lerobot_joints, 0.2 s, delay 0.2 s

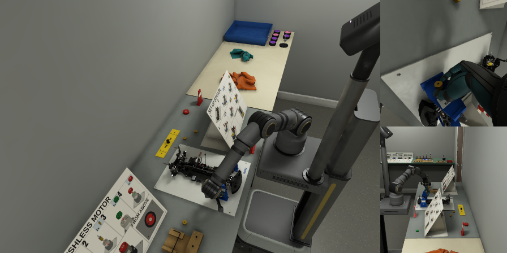R joints -55 57 8 70 -27 77 52, 307 342 49, -46 -58 -67, 83 0 -56, 14, tips 13 20 104, 13 58 106, 5 36 63. Torso joints 583. Base. Camera 133 944 1066, 32 -66 -68, -92 -39 -6
{"j1.pos": -55.3, "j2.pos": 57.1, "j3.pos": 8.1, "j4.pos": 69.8, "j5.pos": -27.4, "j6.pos": 77.2, "j7.pos": 51.9, "grip.pos": 18, "thumb_x.pos": 12.6, "thumb_y.pos": 20.3, "thumb_z.pos": 104.2, "index_x.pos": 13.1, "index_y.pos": 58.2, "index_z.pos": 105.6, "middle_x.pos": 5.3, "middle_y.pos": 36.5, "middle_z.pos": 62.7, "t1.pos": 583.0, "forward.pos": 0.0, "left.pos": 0.0, "turn_left.pos": 0.0}

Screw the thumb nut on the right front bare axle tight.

{"j1.pos": -46.1, "j2.pos": 77.8, "j3.pos": 15.6, "j4.pos": 37.3, "j5.pos": -15.5, "j6.pos": 100.6, "j7.pos": 28.1, "grip.pos": 7, "thumb_x.pos": 12.6, "thumb_y.pos": 25.6, "thumb_z.pos": 104.2, "index_x.pos": 13.1, "index_y.pos": 52.2, "index_z.pos": 105.2, "middle_x.pos": 5.2, "middle_y.pos": 36.5, "middle_z.pos": 62.9, "t1.pos": 583.2, "forward.pos": 0.0, "left.pos": 0.0, "turn_left.pos": 0.0}
